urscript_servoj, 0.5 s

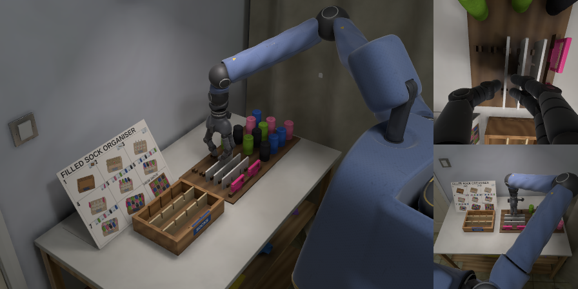R joints 111 26 -125 97 -63 16 -34, 809 -145 882, -1 0 -100, -97 -23 1, 16, tips 0 -20 177, 15 18 178, -15 18 178. Torso joints 647. Base. Camera -331 873 1960, 62 -55 -56, -66 -75 0
servoj([1.9378, 0.4524, -2.1804, 1.6860, -1.0999, 0.2842, -0.6001])
rq_move(228)
set_thumb([0.000, -0.020, 0.177])
set_index([0.015, 0.018, 0.178])
set_middle([-0.015, 0.018, 0.178])
set_torso([0.647])
set_base([0.000, 0.000, 0.0000])

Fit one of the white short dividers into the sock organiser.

servoj([1.9288, 0.4541, -2.1855, 1.6817, -1.0941, 0.2708, -0.6051])
set_base([0.000, 0.000, -0.0004])
